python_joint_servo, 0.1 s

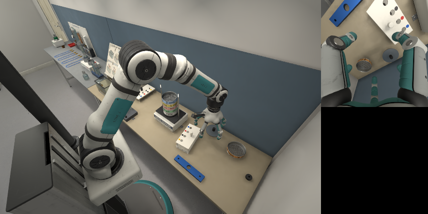R joints 6 32 101 0 48 -19, 601 -57 998, -1 0 -100, 98 22 -1, 134, tips 0 -75 147, 71 -23 147, 44 61 147, -44 60 147, -71 -23 147. Torso joints 751. Base. Camera 139 -397 1696, 33 64 -69, 85 -53 -9
arm.servo_j([0.109, 0.562, 1.754, 0.004, 0.832, -0.329])
arm.gripper.move(0.134)
arm.move_thumb(0.000, -0.075, 0.147)
arm.move_index(0.071, -0.023, 0.147)
arm.move_middle(0.044, 0.061, 0.147)
arm.move_ring(-0.044, 0.060, 0.147)
arm.move_little(-0.071, -0.023, 0.147)
torso.move(0.751)
base.move(0.000, 0.000, 0.000)

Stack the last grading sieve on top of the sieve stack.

arm.servo_j([0.162, 0.681, 1.618, -0.001, 0.843, -0.378])
arm.move_ring(-0.043, 0.060, 0.147)
arm.move_little(-0.072, -0.023, 0.147)
